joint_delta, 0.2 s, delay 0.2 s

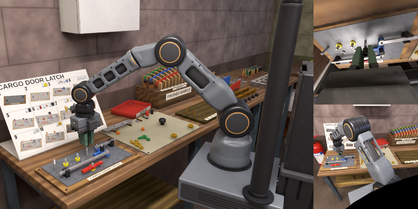R joints -19 40 84 0 55 34, 558 176 75, 0 0 -100, -25 -97 0, 15. Torso joints 510. Base. Camera -83 941 562, 40 -86 -33, -90 -43 3

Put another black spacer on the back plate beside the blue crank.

R500512502500486500485 B500500500
